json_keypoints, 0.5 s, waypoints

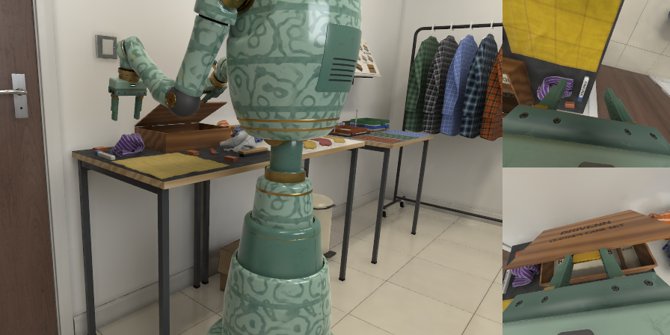R 547 -122 1002, 78 2 -62, 2 -100 0, 50. L 464 263 960, 20 0 -98, -1 100 0, 70. Base. Camera -699 949 1094, 65 -73 -22, -74 -67 4
{"right": {"points": [453.2, -124.3, 1077.1, 546.3, -87.6, 1002.2, 547.6, -157.4, 1002.1]}, "left": {"points": [439.9, 263.6, 1077.4, 464.1, 308.2, 959.7, 464.8, 218.2, 960.2]}, "base": [0.0, 0.0, 0.000]}

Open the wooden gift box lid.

{"right": {"points": [470.1, -125.0, 1100.7, 567.5, -89.6, 1031.8, 569.0, -155.5, 1031.7]}, "left": {"points": [440.1, 263.5, 1077.4, 464.3, 308.2, 959.7, 465.0, 218.2, 960.1]}}
